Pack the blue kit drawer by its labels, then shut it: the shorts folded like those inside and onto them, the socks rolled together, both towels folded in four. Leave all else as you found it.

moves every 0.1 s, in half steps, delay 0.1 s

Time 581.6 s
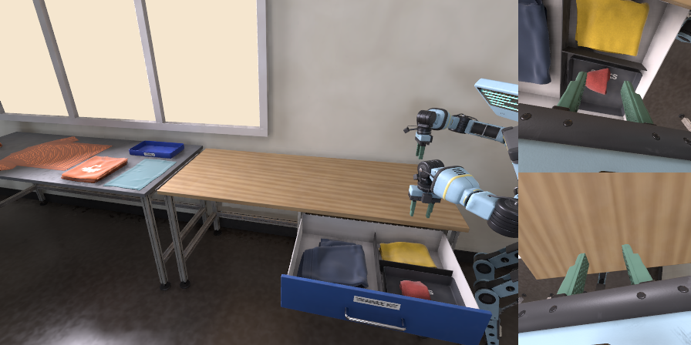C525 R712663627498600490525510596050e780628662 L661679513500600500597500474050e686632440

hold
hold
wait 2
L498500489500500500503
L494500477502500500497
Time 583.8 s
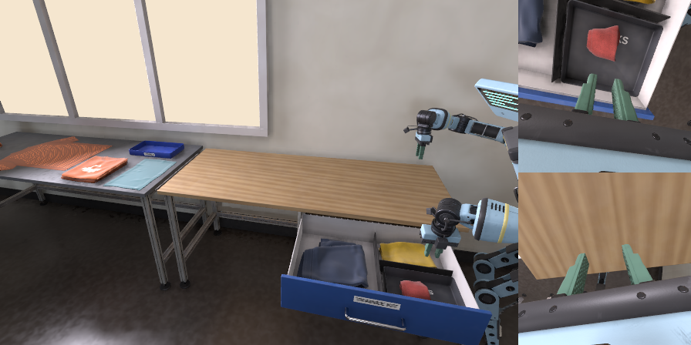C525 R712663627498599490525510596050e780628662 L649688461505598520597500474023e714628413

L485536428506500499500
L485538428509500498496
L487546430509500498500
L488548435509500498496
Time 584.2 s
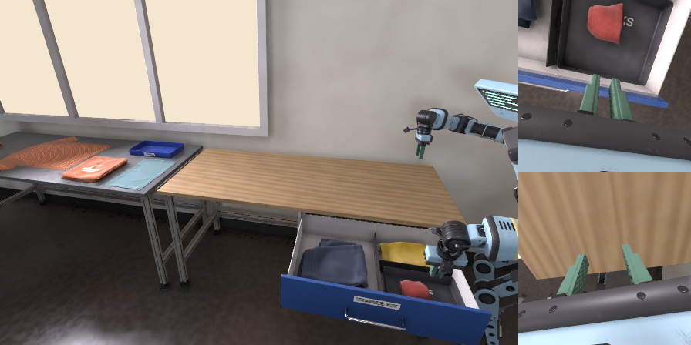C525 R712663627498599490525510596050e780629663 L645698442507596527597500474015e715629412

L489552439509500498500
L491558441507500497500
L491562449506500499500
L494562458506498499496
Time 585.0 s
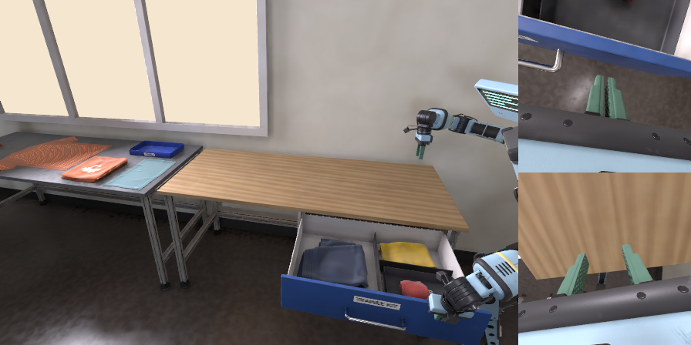C525 R712663627498600490525510596050e780629663 L642724423510592538597500474005e703639421

L500548498504500499500
L499540504504500499500
L501532506
L503526507502500500500
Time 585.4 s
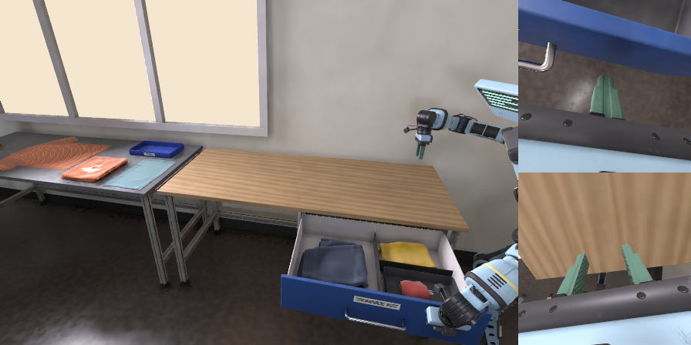C525 R712663627498600490525510596050e780629663 L642734423511590541597500474000e699646427

L501516504
hold
hold
hold
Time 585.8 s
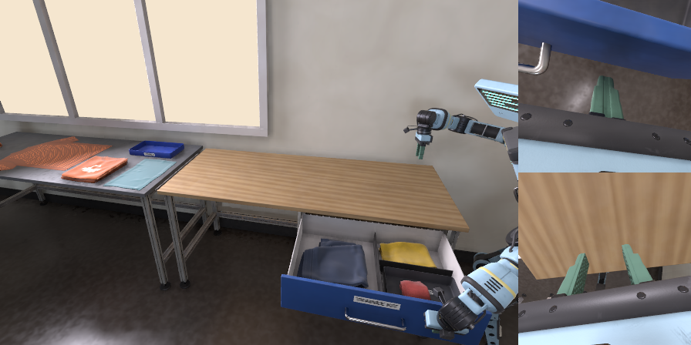C525 R712663627498600490525510596050e780629662 L643736424511590542597501474000e698648428

hold
L503500507500500498500
L505500515502500498500
L504498519
L506498522504500499500
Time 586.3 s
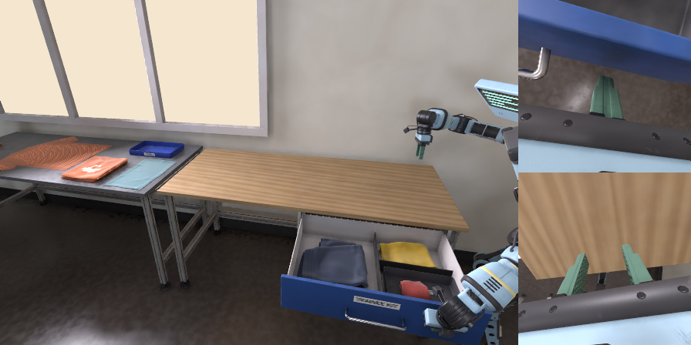C525 R712663627498600490525510596050e780629663 L643736427511590543597500474000e699646426

L506500522
L506502522502500498500
L506500522502500500500
L506500522504500501500
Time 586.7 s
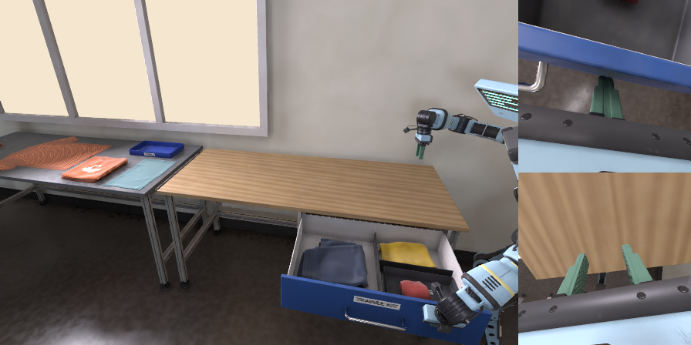C525 R712663627498600490525510596050e780629663 L645736431511589544597500474000e700644425

L507500528
L508500530505500497500
L508500530507500497500
L508500532
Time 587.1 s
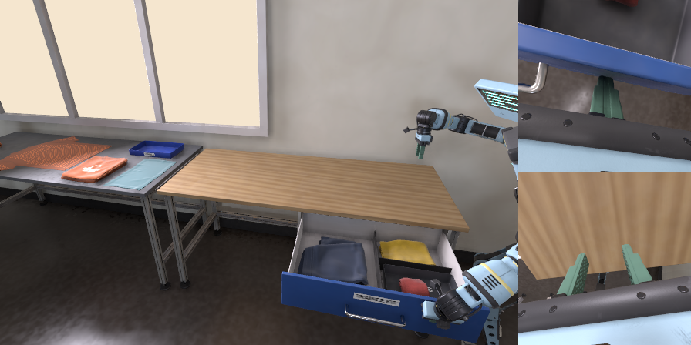C525 R712663627498600490525510596050e780629662 L646736436512588547597500475000e701643423

L510500534504502499500
L511500539507502497500
L512500543
L511498547504500499500
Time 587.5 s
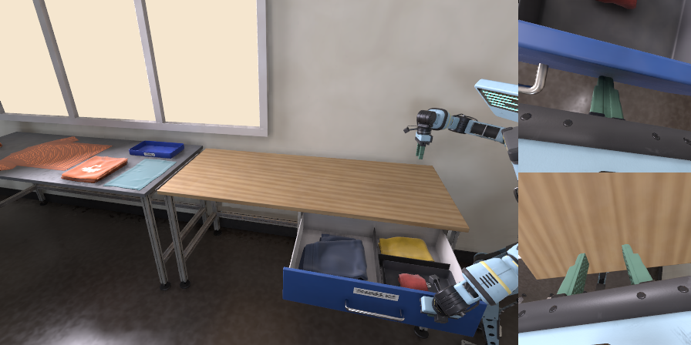C525 R712663627498600490525510596050e780629663 L648736443513586549597500474000e702642422

L513498549504500499500
L513498549506500499500
L512500551
L512500551505500497500
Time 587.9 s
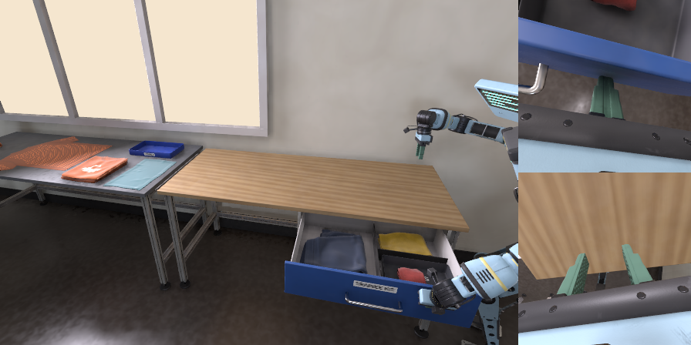C525 R712663627498600490525510596050e780629663 L650736452513585551597501475000e703640421

L512500551507502497500
L512498551
L512498551504500499500
L512498551506500499500
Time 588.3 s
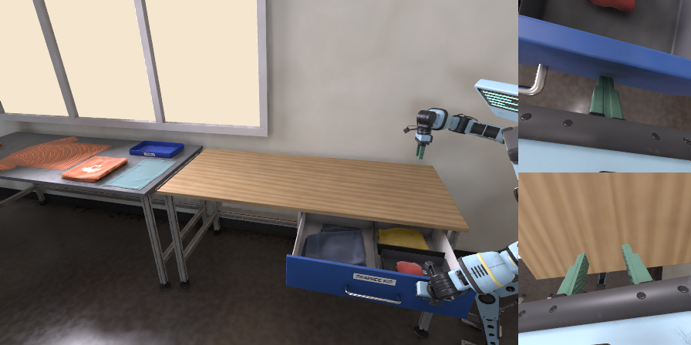C525 R712663627498600490525510596050e780629663 L652737460514584552597500474000e703640421

L512498551506500499500
L512498551
L512500551505500497500
L512500551507500497500
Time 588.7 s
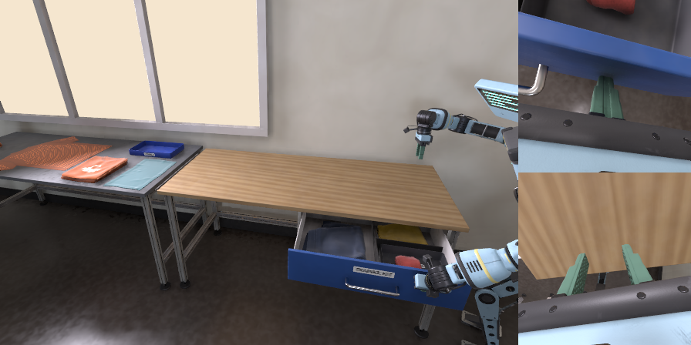C525 R712663627498600490525510596050e780629663 L655737471514582555597500474000e703641421

L512498551506500499500
L512498551
L512498551504500499500
L512498553507500497500e488502512
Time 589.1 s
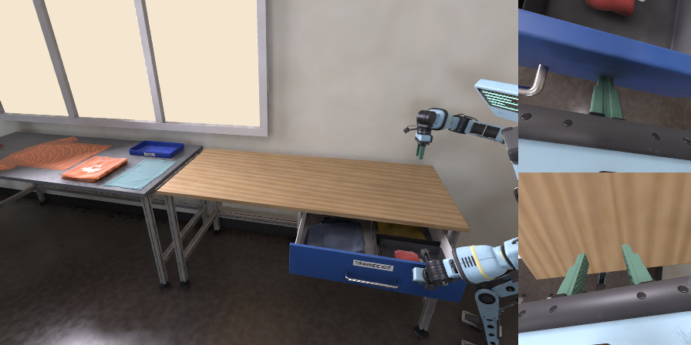C525 R712663627498600490525510596050e780629663 L658737480514581556597500475000e702641422

L512498553
L512498551504502499500
L512498551506500499500
L512498551506500499500
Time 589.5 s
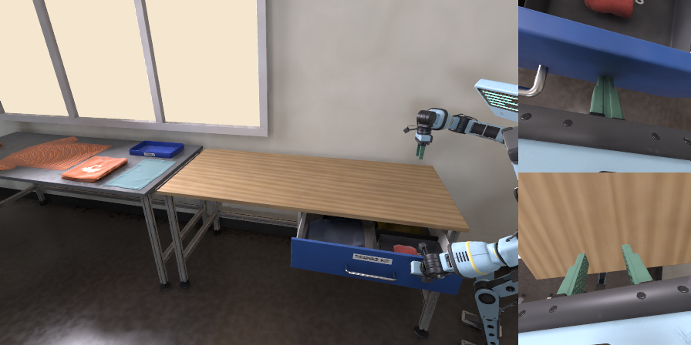C525 R712663627498600490525510596050e780629662 L660736489515580558597500474000e700642424

L512498551
L512498551504500499500
L512498551507500497500
L512498551
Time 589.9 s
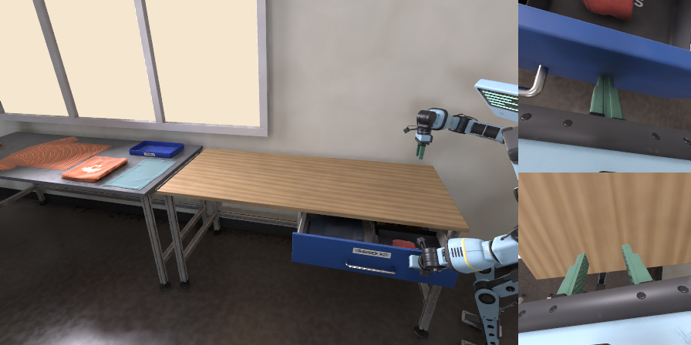C525 R712663627498600490525510596050e780629662 L663737500516578561597500474000e698644427

L512498551504500499500
L512498551506500499500
L512498551
L511498551504500499500
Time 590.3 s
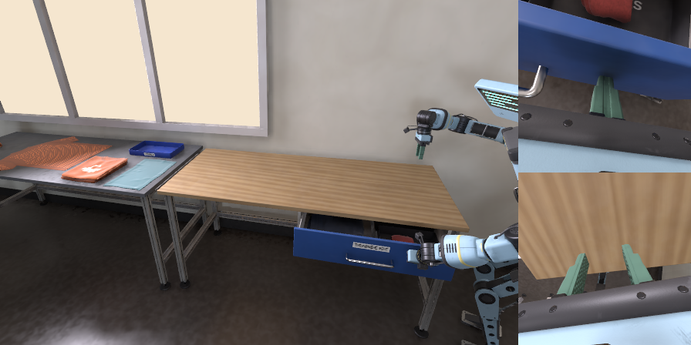C525 R712663627498600490525510596050e780629663 L666737510516576563597500475000e696646429

L511498549506500499500
L509498547e486506520
L510498543504500499500e486504520
L508498540
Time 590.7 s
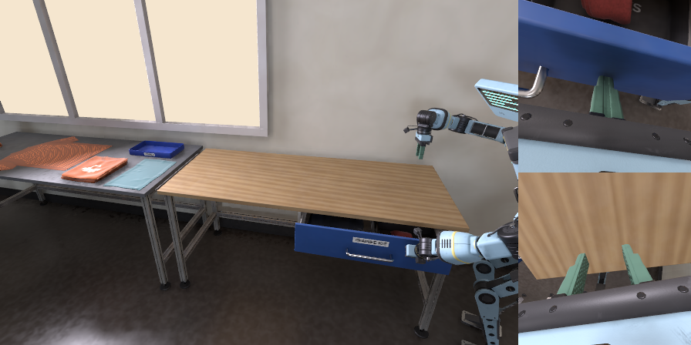C525 R712663627498600490525510596050e780629662 L668736518517575565597501475000e694647432

L509500536
L508500532504502499500
L507500528
L505500525
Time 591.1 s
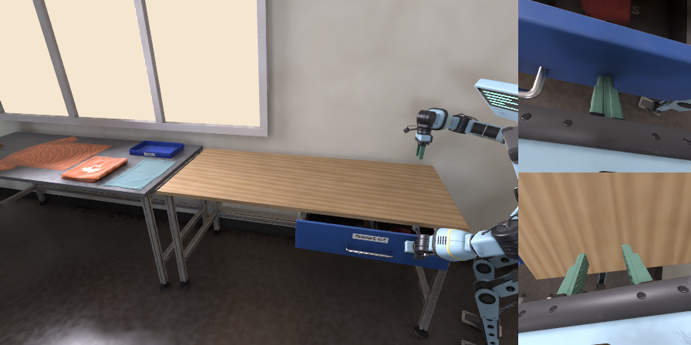C525 R712663627498600490525510596050e780628662 L670736525518573566597500474000e692649436

L504500523502500500500
L504500519
L503500515
L502500513
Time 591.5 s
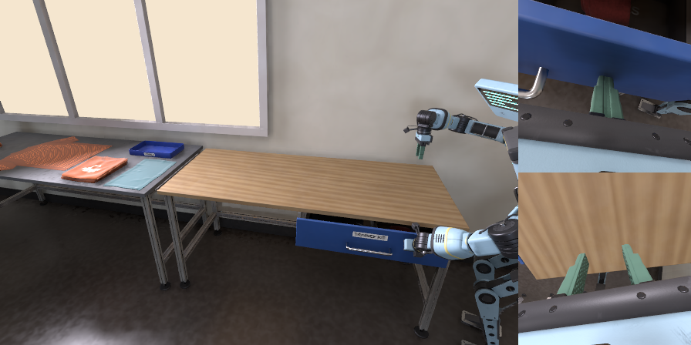C525 R712663627498600490525510596050e780628662 L670736528518573566597500474000e691650437

hold
hold
hold
L502500511
L503500515502500498500
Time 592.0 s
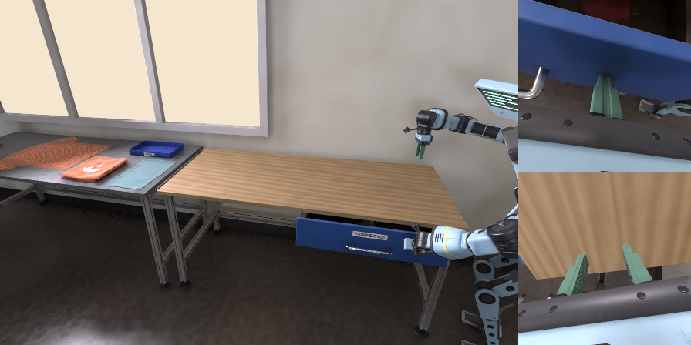C525 R712663627498600490525510596050e780628662 L671736529518573566597500474000e691650438

L504500521
L506498522
L506498523502500500500
L506500523
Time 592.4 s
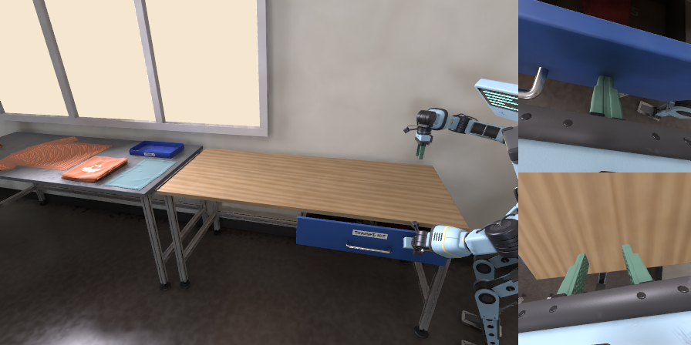C525 R712663627498600490525510596050e780628662 L671736532518572567597500474000e690651440

L504500523
L504500521502500500500
L503500517
L503500515502500498500
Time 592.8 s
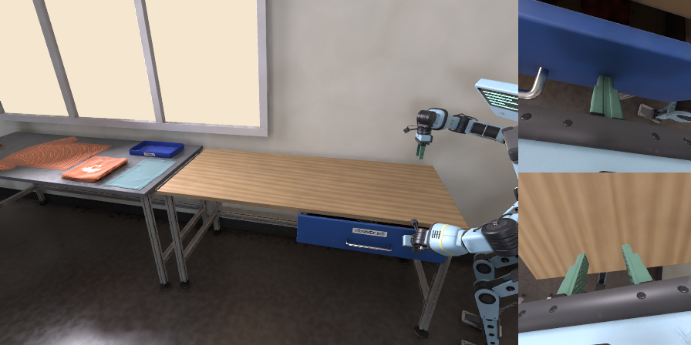C525 R712663627498600490525510596050e780628662 L672736536518571568597500474000e689652441

hold
hold
hold
L503500515502500500500e494498509
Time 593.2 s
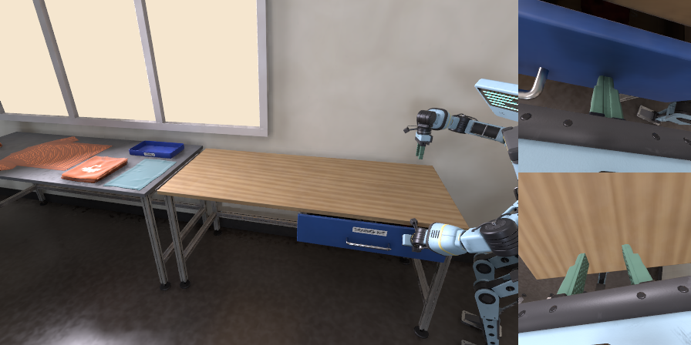C525 R712663627498600490525510596050e780628662 L673736537519571568597500474000e689652442

L506500522e491498515
L504500519
hold
hold
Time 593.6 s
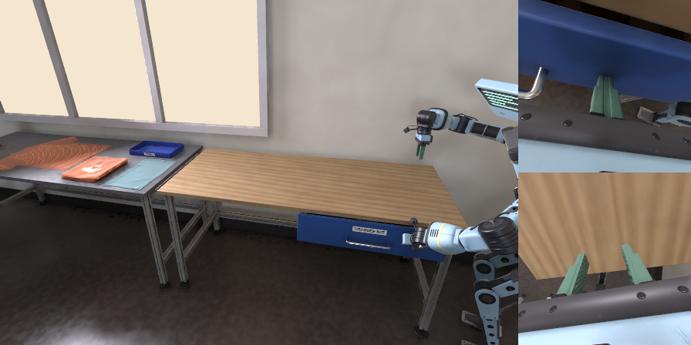C525 R712663627498600490525510596050e780628662 L673736538518571568597500474000e688652443

hold
hold
hold
hold
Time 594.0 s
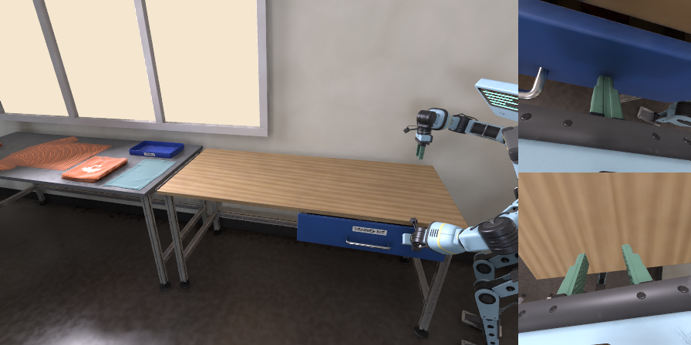C525 R712663627498600490525510596050e780628662 L673736538518571568597500474000e688652443

hold
L505500517
L506500522
L506500523504500499500
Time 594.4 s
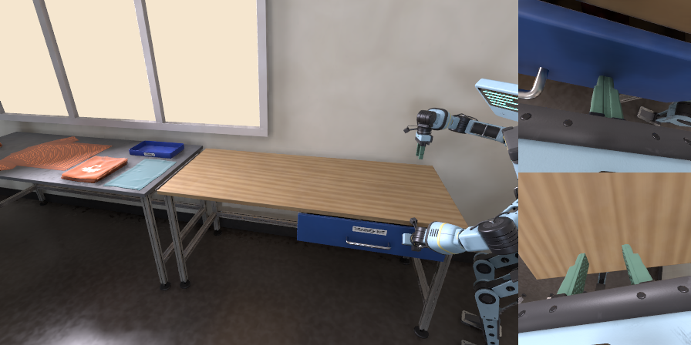C525 R712663626498600490525510596050e780628662 L673736538518571568597500474000e687651444

hold
hold
L500498508502500500500
L498496491500500500500
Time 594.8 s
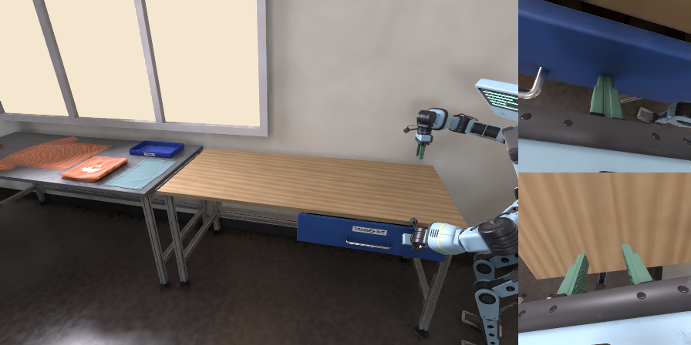C525 R712663627498600490525510596050e780628662 L673736538518570569597500474000e688652443

L492492470
L486488444498500502514
L481480431498500502510
L479470427496500501521
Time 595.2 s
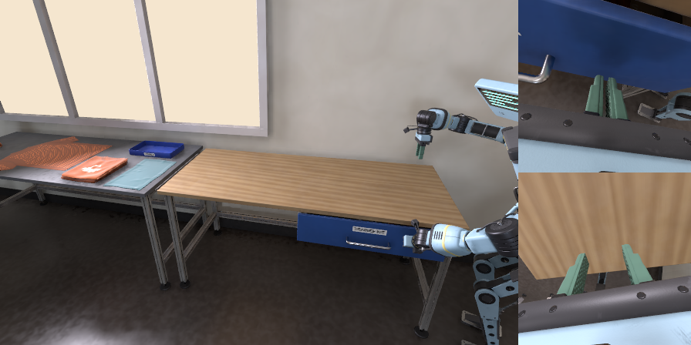C525 R712663627498599490525510596050e781628663 L670733528517571568597501474010e692649436

L481462427
L481454431496500501528
L482450433
L482446437496500499520
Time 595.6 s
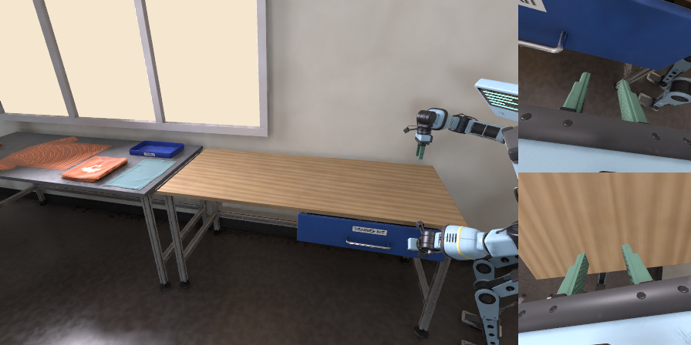C525 R712663627498599490525510596050e780628662 L666723512517574566597501475043e698641426

L485442440496500499500
L484440446496500501516
L487446453
L489452461498502500506
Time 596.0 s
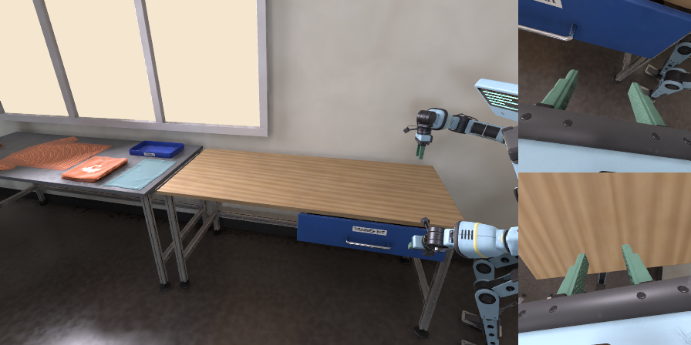C525 R712663627498599490525510596050e780628662 L663711500516576563597500475073e706634418

L493460472498502500500
L494470480498500502500
L496484491
hold
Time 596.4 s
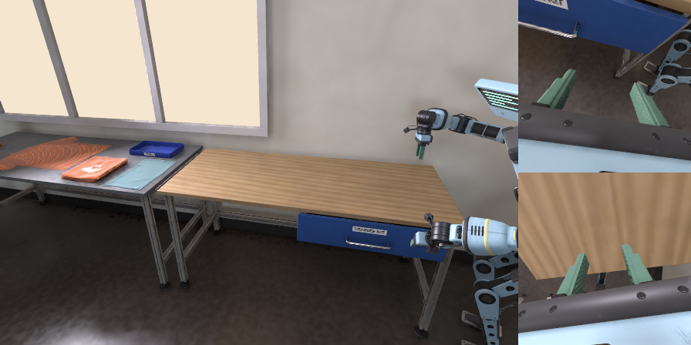C525 R712663627498599490525510596050e780628662 L661704495516577562597501474079e708632416

L500500500
hold
hold
hold
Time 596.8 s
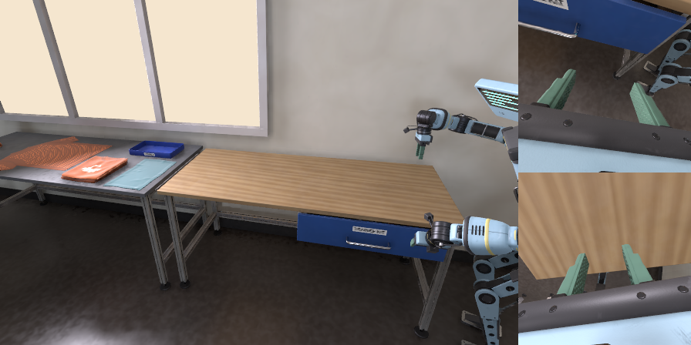C525 R712663627498600490525510596050e780628662 L662704495516577562597501474079e709632416

hold
hold
hold
hold
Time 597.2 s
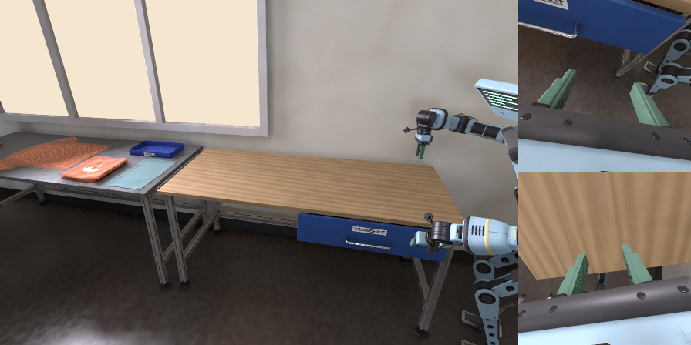C525 R712663627498600490525510596050e780628662 L662704495516577562597501474079e709632416

done
